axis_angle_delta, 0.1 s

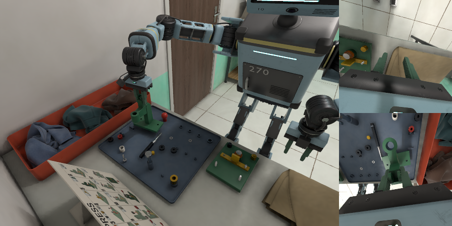R 578 -412 205, 1 0 -100, 18 -98 0, 26. L 420 210 120, -1 0 -100, 4 100 0, 44. Base. Camera 1033 134 701, -59 -50 -64, -61 79 -5

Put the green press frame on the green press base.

right position: -0.3 3.7 0.7; rotation: 0.00 0.00 1.00 13.9; gripper: 0.0
left position: 0.0 0.1 0.0
base: 0.0 0.0 0.0
